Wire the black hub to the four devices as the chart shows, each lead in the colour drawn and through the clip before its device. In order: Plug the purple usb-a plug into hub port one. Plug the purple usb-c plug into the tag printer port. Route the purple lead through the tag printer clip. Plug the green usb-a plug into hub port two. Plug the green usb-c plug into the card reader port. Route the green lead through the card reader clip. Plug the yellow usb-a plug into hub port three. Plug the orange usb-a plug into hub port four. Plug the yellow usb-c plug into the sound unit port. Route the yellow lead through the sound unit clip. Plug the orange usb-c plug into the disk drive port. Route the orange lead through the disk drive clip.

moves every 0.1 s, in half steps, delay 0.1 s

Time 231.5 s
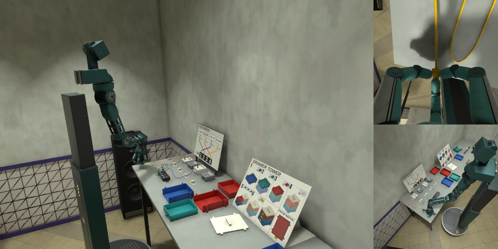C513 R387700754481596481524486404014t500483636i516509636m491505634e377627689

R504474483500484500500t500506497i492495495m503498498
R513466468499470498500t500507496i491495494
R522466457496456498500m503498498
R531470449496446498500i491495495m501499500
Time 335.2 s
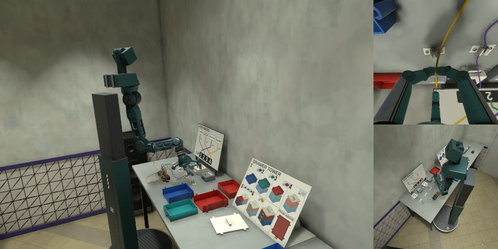C513 R497690672543589516513477596042t500490653i509505652m442533652e411640694

R456498481497496507500
R457496482497500509500
R457496482495500510500
R468496487494500513500
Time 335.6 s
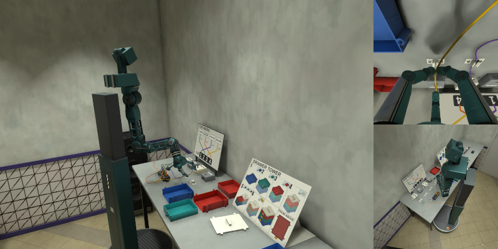C513 R487690667538591515510480597042t500490653i509505652m442533652e405641695

R481494493494500513500
R492496495497500509500
hold
hold
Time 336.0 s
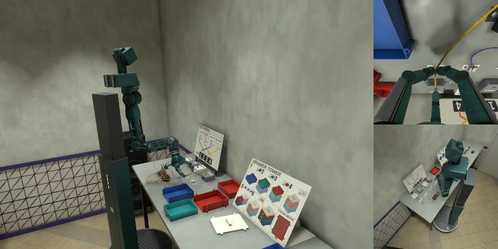C513 R483689665531594512511484598042t500490653i509505652m442533652e405641695

hold
R496506501496500512500
R494512502491502523500
R499514503491500520500
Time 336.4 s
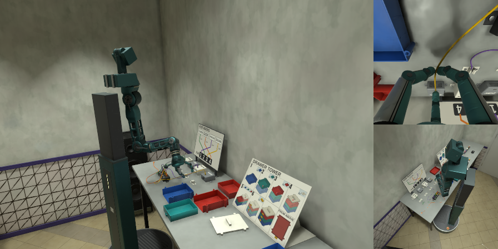C513 R482690665525596510513486598042t500490653i509505652m442533652e406641695

R504516502494500516500
R506522501497500509500
R507528503497500507500
R510532505497500507500
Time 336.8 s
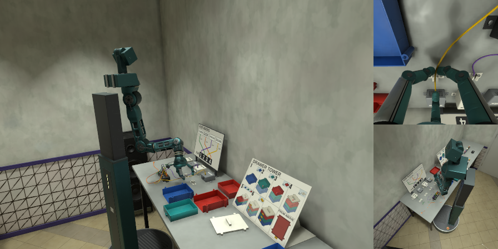C513 R483695666515599506514492599042t500490653i509505652m442533652e412640694

R514532507497500507500
R517532508497500507500
R519528507
R519520507497500507500
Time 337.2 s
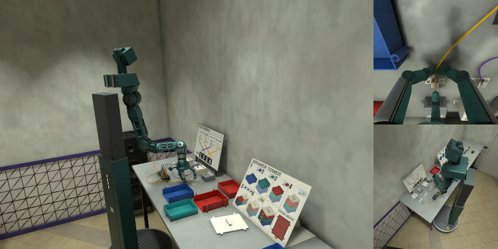C513 R486701667510599504514495599042t500490653i509505652m442533652e417639693

R516512506497500507500
R514510507497500507500
R513510506499500506500
R512506504498500504500
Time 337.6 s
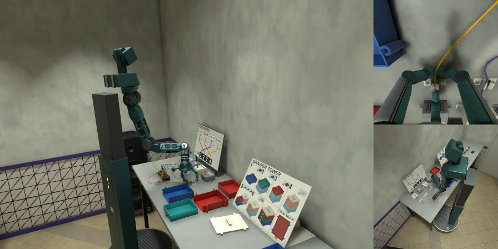C513 R489704669505600502515497599042t500490653i509505652m442533652e423638693

R508504502498498504500
R509502496499492503500
R514502489500486500500t500500499
R516502480500480500500
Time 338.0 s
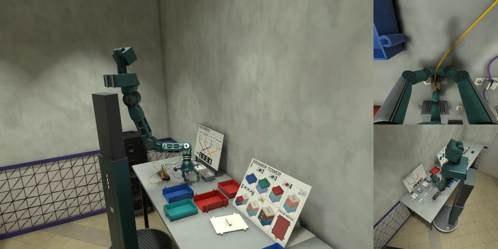C513 R492705668503600501511498599042t500490653i509505652m442533652e427637693

R516502477500474500500
R511502481500474500500
R509502485500480500500t500500501i499500501
R508502487500482500500
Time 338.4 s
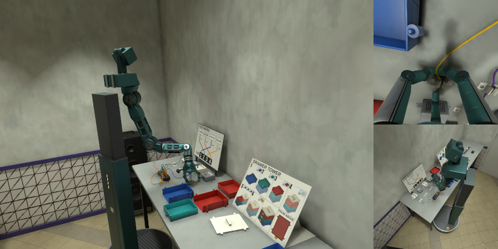C513 R494705664503600502493498600041t500490652i509505652m443533652e427637692

R507502488500482500500
R505502492
hold
R502504496499500498500
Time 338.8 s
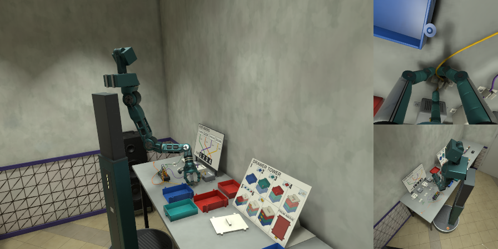C513 R495705663502600503483498599040t500490653i509505653m444533652e427637691

Ri500500499m498501500
hold
Rt500488500i510506499
R500502500t500487497
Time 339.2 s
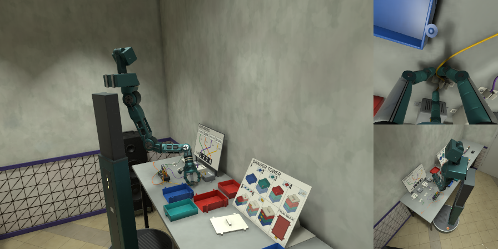C513 R496705662503600502483498599040t500491652i509505652m444533652e427637691

Rt500488496i510506499
Rt500488495i512507499
Rt500481501i515509501
Rt500485503
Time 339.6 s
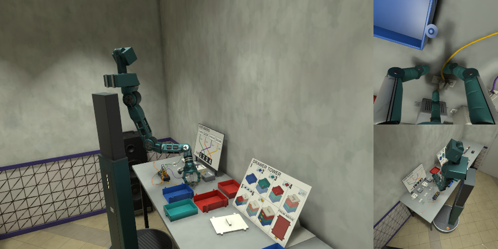C513 R496705662503600502483498599061t500474648i522513651m443533652e427637691

Rt500492504
Ri509505502
R500502500i511506502
Ri512507502
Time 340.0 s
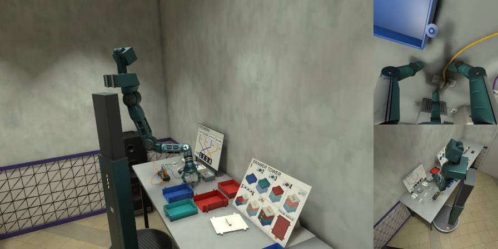C513 R496705662503600502483498599076t500463652i531518652m443533652e427637691

Ri511507502
Ri508505502
Ri503502502
R497504502498502501500i498499502
R490502511496518505500i493496501
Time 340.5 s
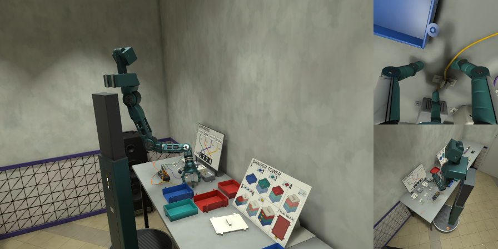C513 R496705662503600502483498599081t500463652i537521653m442533652e427637691

R488498522494534506500i490494500
R486498530496542505500i490494498
R486498533499544503500i497498498
R489498527500536500500i503502499
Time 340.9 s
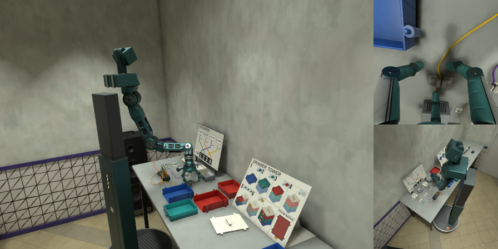C513 R494704666499600499504501600074t500463652i528516654m442534652e430636692

R492498517501522497500i506503500
R495494510502510496500
R496486505505504492500
R498472501506498484500
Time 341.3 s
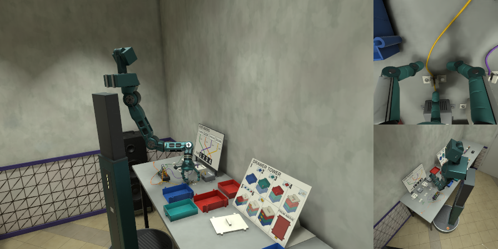C513 R492704670501600500523500597077t500463652i531518653m442534652e430636693

R500460500508494476500
R516446506511490466500
R530440514514486462500
R533450517513490465500
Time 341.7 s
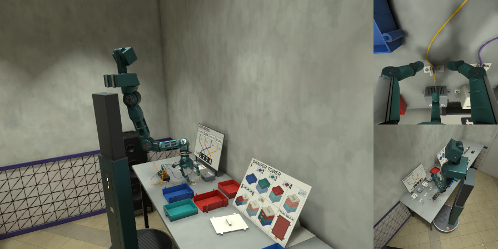C513 R493695671518598506518490598077t500463652i531518653m442534652e420639693

R526470519510496472500
R516486513506500484500
R505496504503500493500
hold
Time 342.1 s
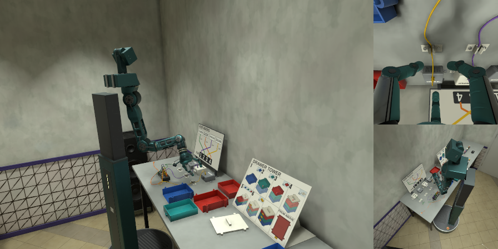C513 R499687675537592514511480597077t500463652i531518653m442534652e415640694

hold
R500500500
hold
hold
R494486506498498501500t500498493i502501492m506497500
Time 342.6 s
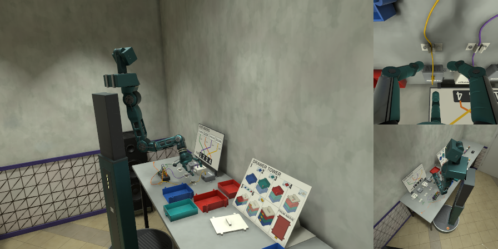C513 R499687675538591515511480597077t500463652i531518653m442534652e415640694

R489468517498494501500t500502489i497499485m510494500
R483456540500488500500t500506485i496498485m511494500
R477454567501482502500t500510490i494496491m511494500
R473466598499476503500i492495497m511494500
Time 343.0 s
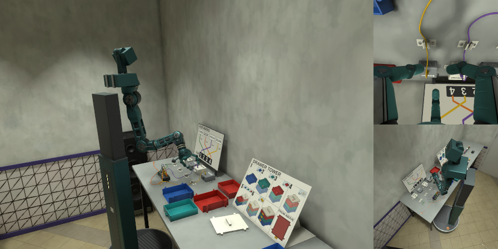C513 R497680681537592517505480598064t500467639i527516638m451528652e413640695

R473480620499470503500t500504499i495497499m511494498
R469492628501466504500i495497500m511494493
R461496628501464504500t500501500i496497500m510494489
R455500625499464503500t500502500m511494487
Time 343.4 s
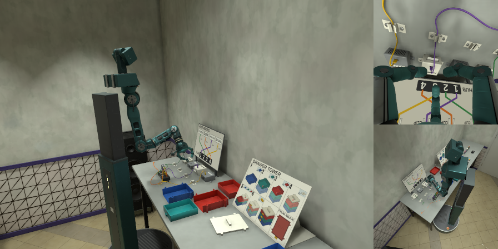C513 R490676707530593523483481597045t500473636i521512637m465520648e409640697

R449502624499464503500t500503500m509495491
R443504621498464504500t500503500m509495495
R439504619499464503500t500504500m508495498
R431506617499464503500t500504500m505497499
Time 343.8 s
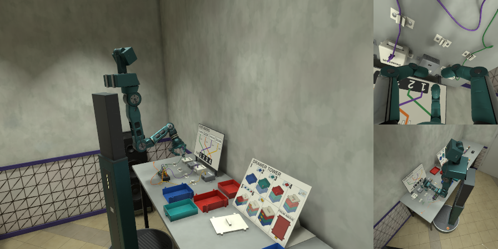C513 R478677733521594527459483590032t500476636i518510637m476514637e406641698

R424508614499464503500m505497500
R418508608498464504500t500502498i495497497m505497497
R415508601498466504500t500501500i499500500m502499500
R408508593498466504500t500502499i496498498m504498498
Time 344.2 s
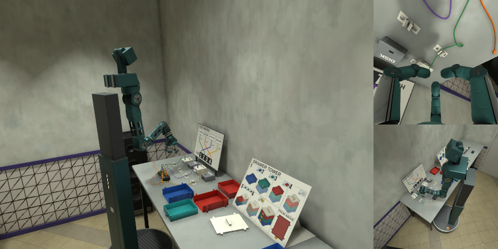C513 R461678757512595530437484576023t500479636i516509636m483510635e406640701

R400510589499466503500t500500501i502501501m499500501
R395516580498466501500
R389522572498466501500
R390536562497466502500
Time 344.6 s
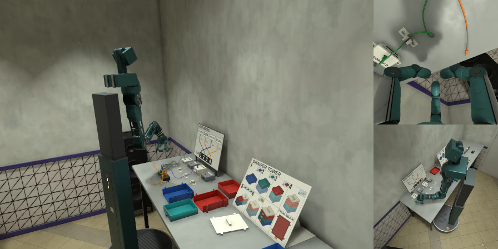C513 R439681775504595529420486559023t500480636i517510636m483510636e405640706

R395552552496468501500
R421560537498474501500
R449562521499482503500
R472548509499490503500
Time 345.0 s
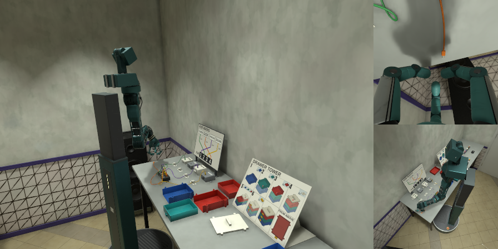C513 R419692784498596527410487541024t500480636i517510636m483510636e403639710

R485530503500494500500
R494514502
hold
R500500500
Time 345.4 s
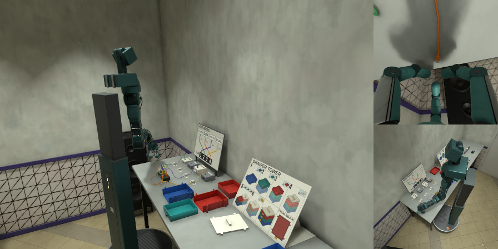C513 R416697785497596527408487538024t500480636i517510636m483510636e402639710

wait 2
R498514497501502502500
R495528496501504502500
R494534494
R495534496500504500500
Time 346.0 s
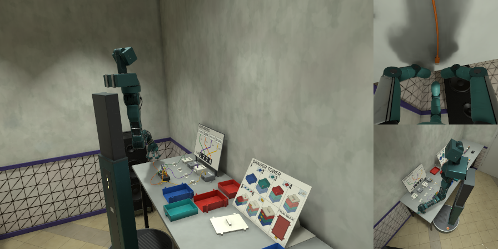C513 R415700785497596527409486539024t500480636i517510636m483510636e402640710

R498532497
R499526498
R499518498
R500510500
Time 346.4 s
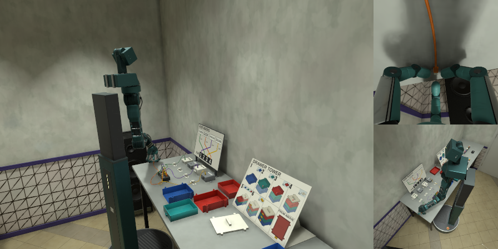C513 R415707784497596527410486541024t500480636i517510636m483510636e402639710

R500506500
hold
R500502500
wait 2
Rt500505500i496498500m504498500
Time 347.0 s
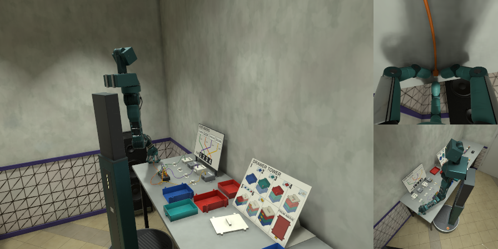C513 R415709784497596527410486540024t500480636i517510636m483510636e402639710

hold
Rm504498500
Rt500504500i496498500m504498500
Rt500500499i498499499m502499499
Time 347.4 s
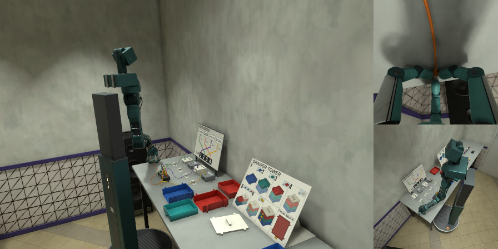C513 R415709784497596527410486540015t500485636i514508636m486508636e402639710

Rt500500499i498499499m502499499
R500496500t500501499i497498499m502499499
R500488500t500502500
R500482500i498499499
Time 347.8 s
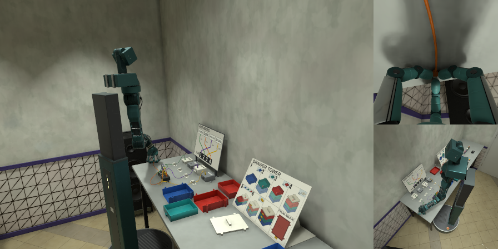C513 R415708784497596527410486541012t500485636i513507636m489507635e402639710

R500478500
R500474500
R500468500
R500472500
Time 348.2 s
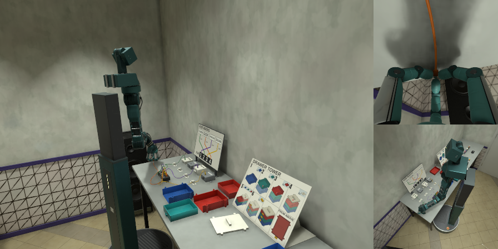C513 R415703784497596527410486540011t500485636i513507636m489506635e402640710

R500486500
R500496500
hold
hold
R504480502500502500500t500503498i496497497m502499499
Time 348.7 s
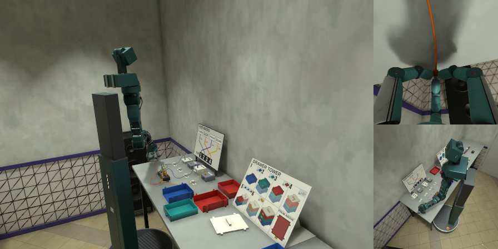C513 R415700784497596527410486540011t500485636i513507636m489506635e402640709

R509458503502504499500
R518436502504510499500t500504498i495497497m502499499
R527422494508514497500
R544414483514520493500m501499499
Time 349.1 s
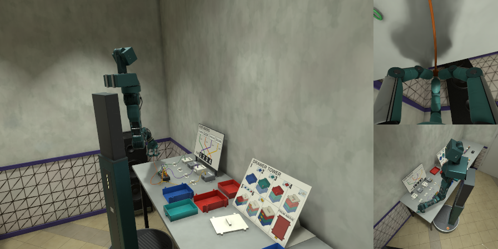C513 R417692784499596529411486544010t500485636i513507636m491505634e402640710

R557416470521526491500t500505497i494496496m502499499
R569420460525534491500i493496495m502499498
R577428453527540490500t500506496i493495495m503499498
R584448450525546491500i492495494
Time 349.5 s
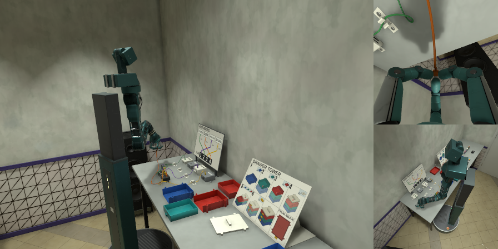C513 R429673779510590541420483558009t500485637i513507637m493504633e403640703

R590466451522552493500
R592482450521558496500i493495495
R590496448519560497500
R585506452518560498500t500505497i493496496m499500501
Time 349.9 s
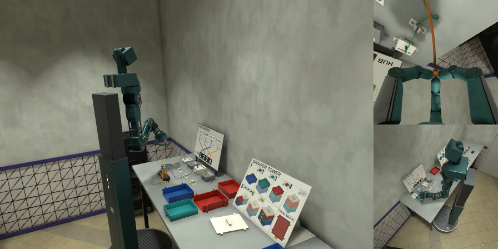C513 R448665768532581549446474580007t500485637i513507637m494503632e403641697

R581514456517560501500i494496496
R579520463518560502500i494496496m499501501
R573524469518558502500t500504497i495496496
R568528477518558502500m498501501
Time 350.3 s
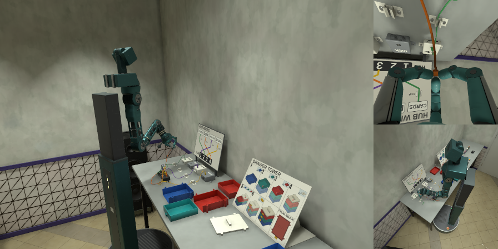C513 R467667758552575540485461591008t500485637i513507637m494504633e403641698

R563534480518558505500i495497497
R562538481516558506500
R558542479514558507500i495496496
R550550477508558509500
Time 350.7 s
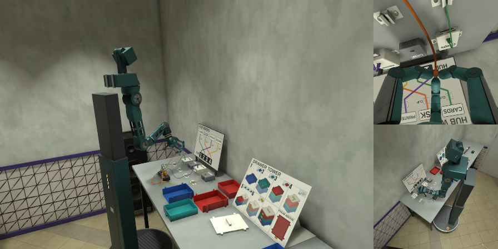C513 R482674753564573525525450583009t500485637i513507637m492505633e409640704

R542554477505554511500i494496495m501500499
R528546484499540510500i494496495
R515536490497526509500t500505497i494496495
R506524494497516507500i494496495m501499500
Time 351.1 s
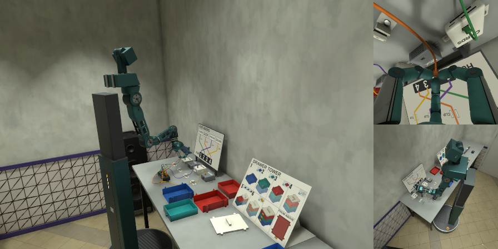C513 R491685748564577503557450565009t500485637i513507637m492504633e417638711

R502514496498508504500i493495495m501499500
Ri493495495
Ri493495495
Ri494496496
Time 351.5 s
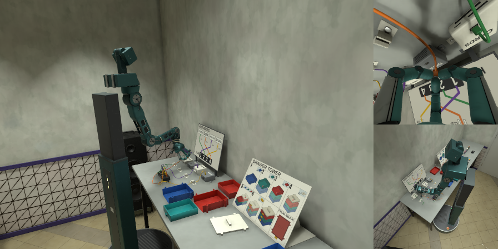C513 R492689747561579497564453561008t500485637i513507637m494504633e420637714

Ri494496496m499500500
Rt500504497i495496496
Ri495496496m499501501
Ri495496496
Ri495496496
R502500499500502500500i495496496
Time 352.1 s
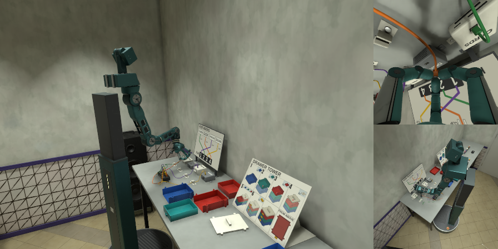C513 R492689747561579497564453561009t500485637i513507637m493504633e420637714

hold
hold
R498512501500500507500
R498526501500500514500
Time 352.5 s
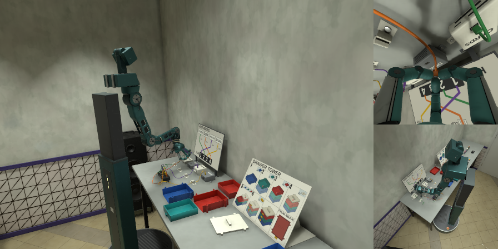C513 R492689747561579496564453561009t500485637i513507637m493504633e420637714

R500536500496502519500
R503538501491504520500
R503530501488504515500
R501520502488504510500
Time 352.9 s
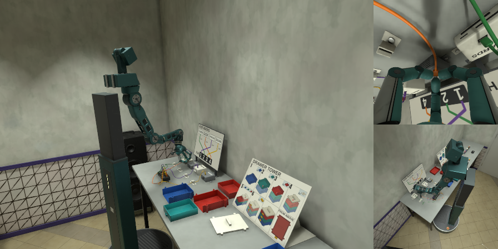C513 R492697747550586492571465561009t500485637i513507637m493504633e426634718

R498510501
hold
R499500498498500501500
hold
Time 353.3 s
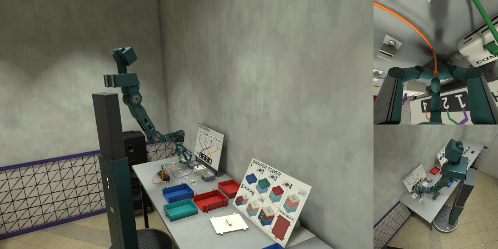C513 R491699747547588487573470562009t500485637i513507637m493504633e429632721

hold
R501504502498500504500
R501508502494502506500t500503498i496497497m498501501
R499510503492502498500i497497497
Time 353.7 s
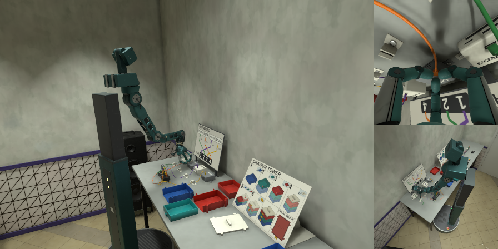C513 R492699747545588485574473562009t500485636i513507637m493504634e430632722

R498510501488500489500t500502499i497497498m498501501
R498508501490500488500i498498499m498501501
R501504502495500489500i499498500
R500504500t500501500i499498500
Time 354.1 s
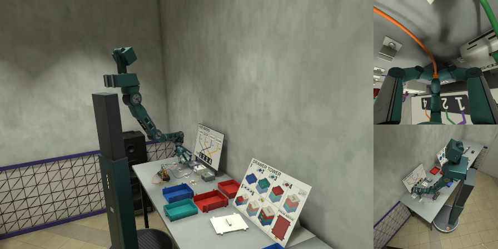C513 R491701747550584479572473563010t500486636i512507636m490506635e431630725

R502506499i499498499
Ri499498499
Rt500501500i499498499
Ri499498499m499501501
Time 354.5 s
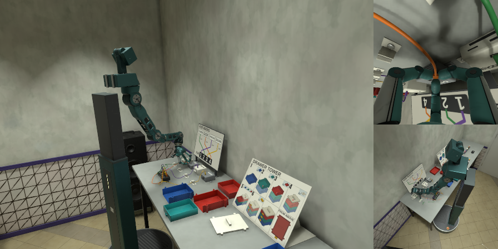C513 R491701747552583479572472564011t500486636i512507636m489506634e430631725

hold
Ri499499499
Ri499499499
Rt500502499i498498499m501499500
R502500499t500504498i496497498m504498499
R502498499
R502496499i496497497m503498499
R503494501i496497497
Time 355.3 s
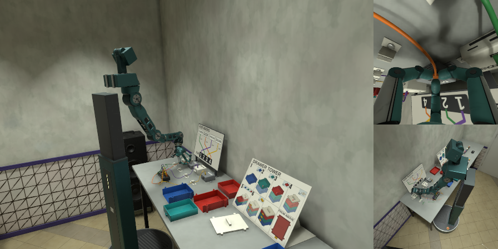C513 R491701747551583479572472564010t500486637i512507636m490506635e430631724

R502488499507500503500i495496497m500499500
R501482497516496506500t500504497i495496497m501499500
R498488489511480514500t500506496i494495496m502498499
R495496482502460518500i493495495m503498498
